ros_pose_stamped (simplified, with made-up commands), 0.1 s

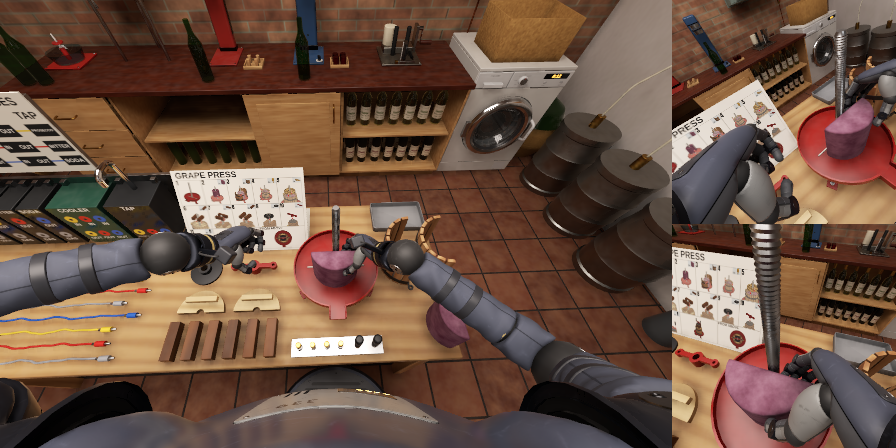R 446 -28 189, -14 51 -85, 99 2 -15, 55, tips 15 12 124, 20 81 126, 4 83 125, -13 84 122, -27 83 109. L 414 191 267, -7 -30 -95, -97 24 0, 14, tips 17 -26 107, 17 -67 108, 6 -44 74, -10 -40 66, -21 -39 60. Base. Head 0 55. Camera 123 0 831, 57 0 -82, 0 -100 0
right_pose: {position: {x: 0.4457, y: -0.0282, z: 0.1888}, orientation: {x: -0.688, y: -0.672, z: -0.136, w: 0.240}}
right_gripper: {position: 0.0553}
right_thumb: {thumb_x: 0.0146, thumb_y: 0.0119, thumb_z: 0.1244}
right_index: {index_x: 0.0203, index_y: 0.0813, index_z: 0.1256}
right_middle: {middle_x: 0.0036, middle_y: 0.0831, middle_z: 0.1254}
right_ring: {ring_x: -0.0132, ring_y: 0.0842, ring_z: 0.1218}
right_little: {little_x: -0.0274, little_y: 0.0834, little_z: 0.1092}
left_pose: {position: {x: 0.4141, y: 0.1906, z: 0.2668}, orientation: {x: 0.608, y: -0.779, z: 0.097, w: 0.123}}
left_gripper: {position: 0.0141}
left_thumb: {thumb_x: 0.0167, thumb_y: -0.0265, thumb_z: 0.1068}
left_index: {index_x: 0.0171, index_y: -0.0673, index_z: 0.1081}
left_middle: {middle_x: 0.0064, middle_y: -0.0438, middle_z: 0.0742}
left_ring: {ring_x: -0.0098, ring_y: -0.0403, ring_z: 0.0665}
left_little: {little_x: -0.0209, little_y: -0.0386, little_z: 0.0597}
base: {forward: 0.0000, left: 0.0000, turn_left: 0.000}
head: {pan: 0.000, tilt: 0.961}

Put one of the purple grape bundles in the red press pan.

right_pose: {position: {x: 0.4450, y: -0.0289, z: 0.1884}, orientation: {x: -0.688, y: -0.671, z: -0.135, w: 0.240}}
right_gripper: {position: 0.0648}
right_thumb: {thumb_x: 0.0146, thumb_y: 0.0049, thumb_z: 0.1244}
right_index: {index_x: 0.0203, index_y: 0.0863, index_z: 0.1256}
right_middle: {middle_x: 0.0036, middle_y: 0.0881, middle_z: 0.1254}
right_ring: {ring_x: -0.0132, ring_y: 0.0892, ring_z: 0.1218}
right_little: {little_x: -0.0274, little_y: 0.0879, little_z: 0.1092}
left_pose: {position: {x: 0.4139, y: 0.1905, z: 0.2669}, orientation: {x: 0.608, y: -0.779, z: 0.097, w: 0.123}}
left_gripper: {position: 0.0142}
left_thumb: {thumb_x: 0.0167, thumb_y: -0.0264, thumb_z: 0.1068}
left_index: {index_x: 0.0167, index_y: -0.0674, index_z: 0.1081}
left_middle: {middle_x: 0.0056, middle_y: -0.0439, middle_z: 0.0739}
left_ring: {ring_x: -0.0099, ring_y: -0.0404, ring_z: 0.0667}
left_little: {little_x: -0.0207, little_y: -0.0386, little_z: 0.0597}
